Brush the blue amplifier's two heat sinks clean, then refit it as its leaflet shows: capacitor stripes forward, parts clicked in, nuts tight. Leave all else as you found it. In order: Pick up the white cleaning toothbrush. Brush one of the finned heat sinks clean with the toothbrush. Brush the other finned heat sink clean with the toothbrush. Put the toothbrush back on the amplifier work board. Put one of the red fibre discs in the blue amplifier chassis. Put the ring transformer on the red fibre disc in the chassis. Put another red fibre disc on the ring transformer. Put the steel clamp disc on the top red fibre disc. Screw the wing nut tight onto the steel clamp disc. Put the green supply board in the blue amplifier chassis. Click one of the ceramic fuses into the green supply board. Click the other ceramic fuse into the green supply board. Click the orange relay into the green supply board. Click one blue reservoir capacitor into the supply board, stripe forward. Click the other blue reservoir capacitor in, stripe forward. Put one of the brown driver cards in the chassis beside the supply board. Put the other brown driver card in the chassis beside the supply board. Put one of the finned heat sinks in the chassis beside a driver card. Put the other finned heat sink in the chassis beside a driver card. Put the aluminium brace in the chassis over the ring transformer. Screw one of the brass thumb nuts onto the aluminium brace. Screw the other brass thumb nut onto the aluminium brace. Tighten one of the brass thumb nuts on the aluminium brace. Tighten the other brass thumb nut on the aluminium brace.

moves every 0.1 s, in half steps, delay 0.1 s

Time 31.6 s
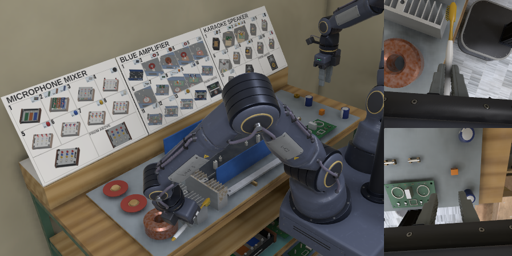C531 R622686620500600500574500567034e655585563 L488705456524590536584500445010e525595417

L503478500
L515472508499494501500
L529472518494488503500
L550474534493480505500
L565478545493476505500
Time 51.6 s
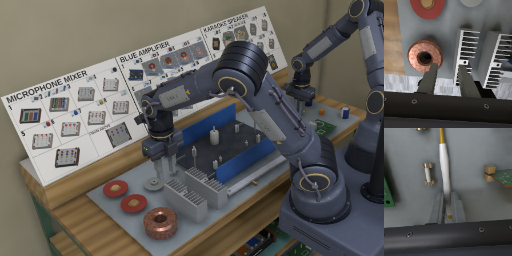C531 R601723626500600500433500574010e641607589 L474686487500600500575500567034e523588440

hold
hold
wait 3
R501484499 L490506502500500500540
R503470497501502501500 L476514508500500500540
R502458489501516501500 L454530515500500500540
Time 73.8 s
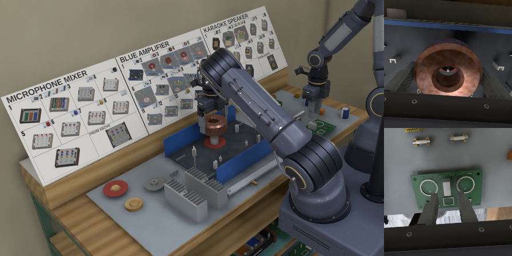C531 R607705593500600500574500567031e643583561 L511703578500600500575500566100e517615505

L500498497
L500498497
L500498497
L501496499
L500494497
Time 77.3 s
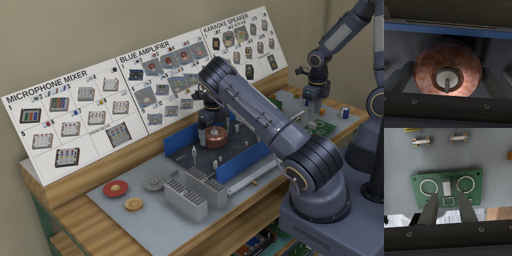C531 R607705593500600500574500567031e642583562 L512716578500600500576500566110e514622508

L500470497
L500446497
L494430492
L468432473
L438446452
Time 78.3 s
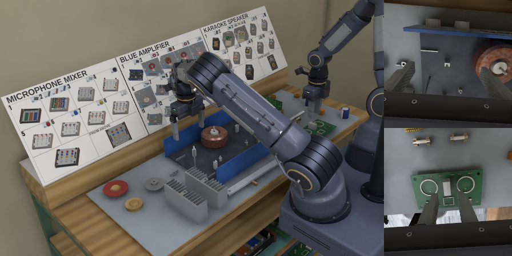C531 R607705593500600500574500567031e642583562 L489698561500600500576500565107e507611490

L396506424e468514455
L397508423500498500500e470520459
L396512422e470526462
L397516423e470532468
L394518423e469538472
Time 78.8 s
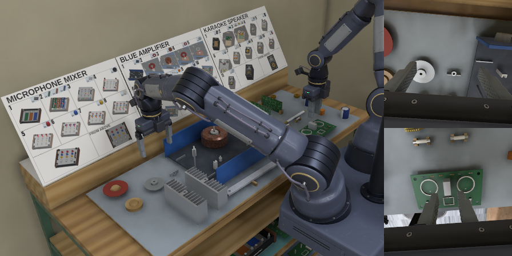C531 R607705593500600500574500567031e642584561 L458700539501600500575499566102e499615478

L397522423e469546477
L400526426e471552484
L410528432e473558491
L424528444e479558500
L450526463e486548501
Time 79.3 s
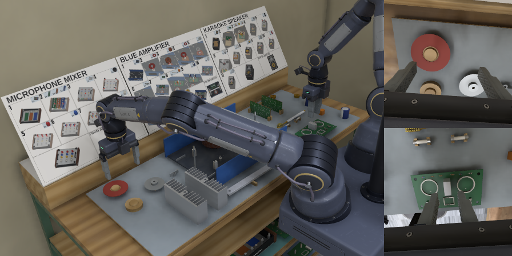C531 R607705593500600500574500567031e642583562 L434706522501600500575499566102e491627472

L475518480500498503500
L492508490
L498502496
hold
hold
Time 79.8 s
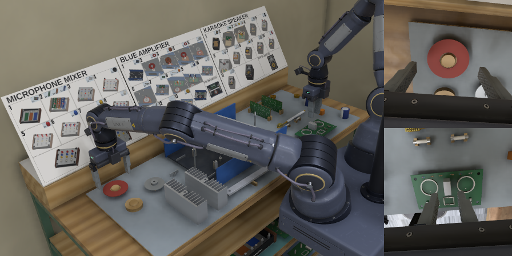C531 R607705593500600500574500567031e642583562 L426711517500600500575500567102e489634472

hold
L503496500
L504496501
L506496503
hold
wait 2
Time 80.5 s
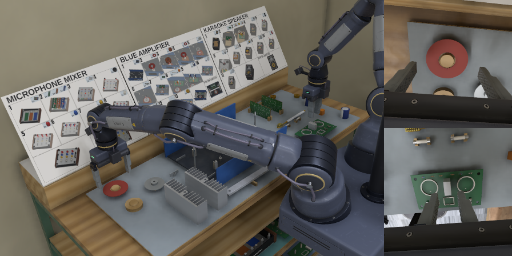C531 R607705593500600500574500567031e642583562 L427711517500600500574500567102e489634472

L500510500
L500524500
L500536497
L500540497
L501532499
L501520499
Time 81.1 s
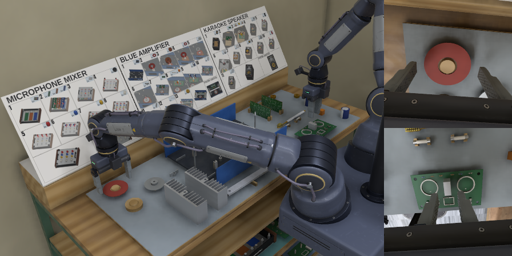C531 R607705593500600500574500567031e642583562 L426717517500600500574500567102e488638472

hold
hold
L503498500500500500460
L503498500500500500460
L503498500500500500460
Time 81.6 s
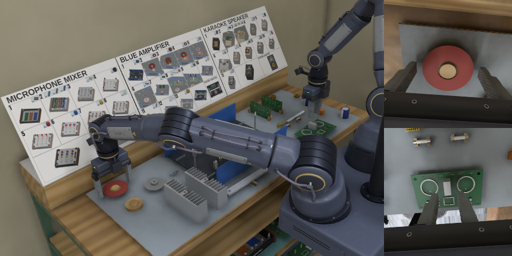C531 R607705593500600500574500567031e642583562 L426720517500600500574500567102e487639473

hold
L501498499500500500460
L501498499500500500460
L503498500500500500490
L503498500500500500490
L503498500500500500490
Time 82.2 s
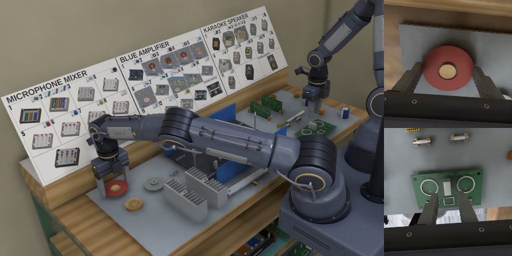C531 R607705593500600500574500567031e642583562 L426720517500600500574500567083e487639473

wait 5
L503498497
hold
L501500496
hold
L501500499
hold
L501498499
L501486499
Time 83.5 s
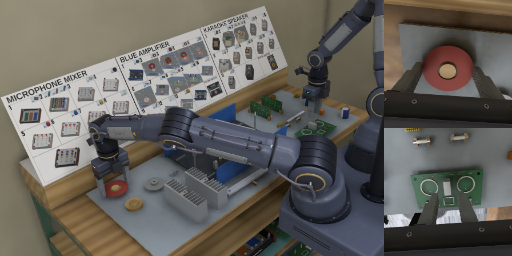C531 R607705593500600500574500567031e642583562 L426720517500600500574500567083e487639473

L504472501
L518456510
L538446524
L565444545
L588448561500502500500
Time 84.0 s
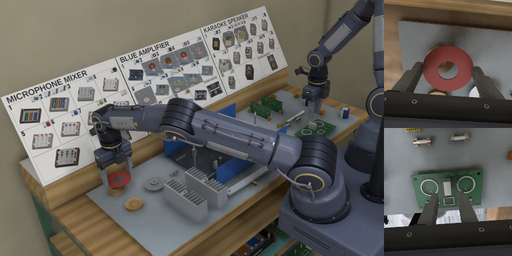C531 R607705593500600500574500567031e642583562 L429713519500600500574500567083e489633472

L603456571
L604464573e528454520
L607468575e527464524
L604472573
L607474573
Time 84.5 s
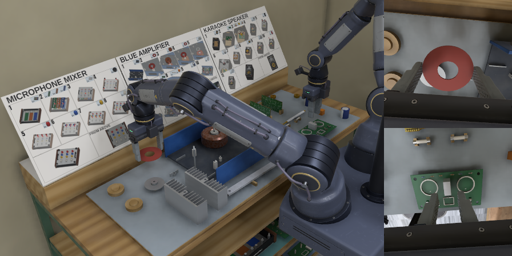C531 R607705593500600500574500567031e642583562 L457701539499600500575501566083e497617476

L610478575
L608480574
L606484574500502500500
L607488575
L607492573e531504555
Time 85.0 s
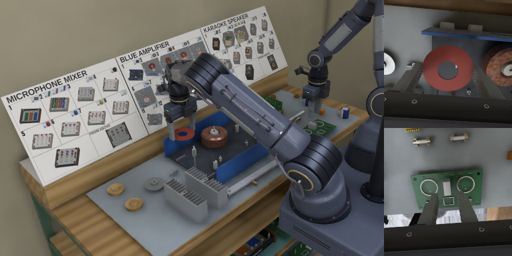C531 R607705593500600500574500567031e642583562 L486696560499600500575501566083e506611488

L605500571
L597508566
L578522554
L551532536
L523536513
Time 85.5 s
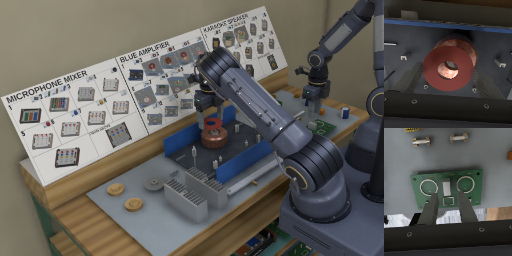C531 R607705593500600500574500567031e642583562 L510699577499600499575501566083e515613503

L507532501
L500518497
hold
L500498497
hold
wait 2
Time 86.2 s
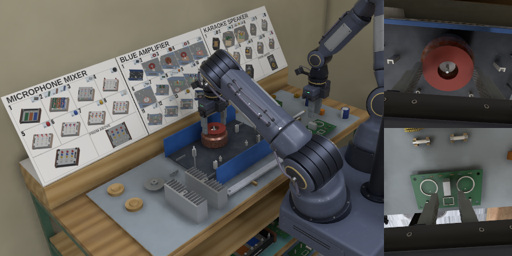C531 R607705593500600500574500567031e642583562 L512705578500600500575500566083e516616506

hold
L499498499
hold
L500500497
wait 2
L500500497
L500502497
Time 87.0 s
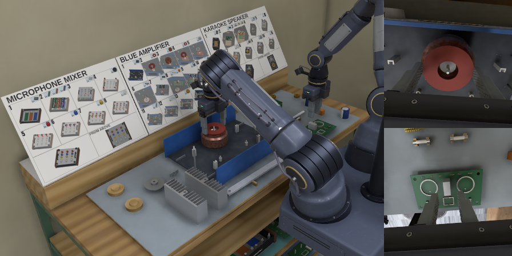C531 R607705593500600500574500567031e642583562 L511705578500600500575500566083e516616506

L500506497
L501508499
L501508499
L501508499
L500508497
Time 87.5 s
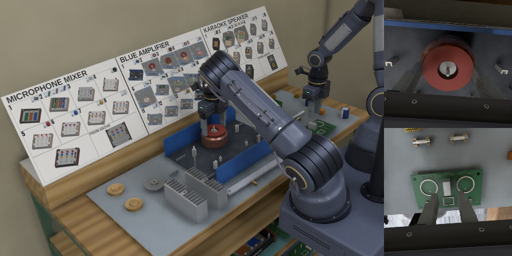C531 R607705593500600500574500567031e642583562 L511707578500600500575500566083e516617506

L500506497
L500504497
hold
hold
L500500497500502500513
hold
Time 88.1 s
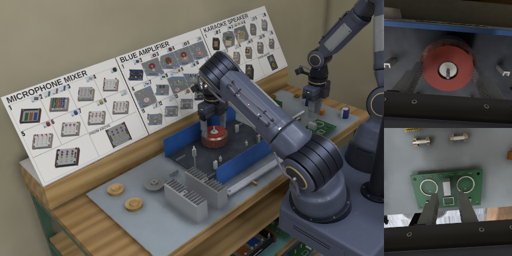C531 R607705593500600500574500567031e642583562 L511708578500600500575500566083e515618506

L500500497500500500500
hold
hold
L501498499
hold
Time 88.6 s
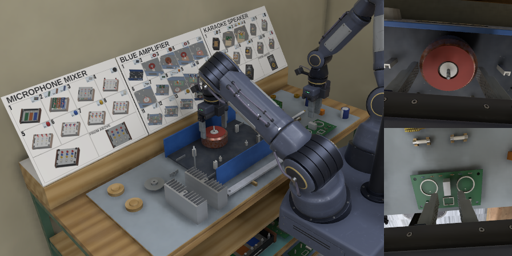C531 R607705593500600500574500567031e642583562 L511709578500600500576500565096e515618506

hold
L500484497
L497470494
L477460474
L456460450
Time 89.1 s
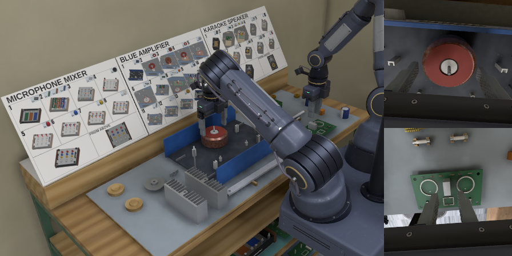C531 R607705593500600500574500567031e642583562 L511705577500600500576500565096e516616505

L431468424e465474431
L417482406500498500460
L408494395500498500460
L410500397500500500460
L412506401
